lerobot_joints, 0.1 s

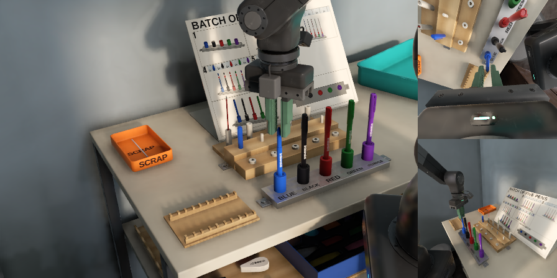R joints 17 15 117 0 48 94, 327 -151 149, 0 0 -100, -93 36 0, 15. Torso joints 441. Camera 257 629 550, 22 -85 -47, -97 -21 -7
{"j1.pos": 17.1, "j2.pos": 15.2, "j3.pos": 116.6, "j4.pos": -0.2, "j5.pos": 48.3, "j6.pos": 94.1, "grip.pos": 14, "t1.pos": 441.1}

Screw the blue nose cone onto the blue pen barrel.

{"j1.pos": 17.2, "j2.pos": 15.2, "j3.pos": 116.6, "j4.pos": -0.2, "j5.pos": 48.2, "j6.pos": 66.8, "grip.pos": 14, "t1.pos": 441.1}
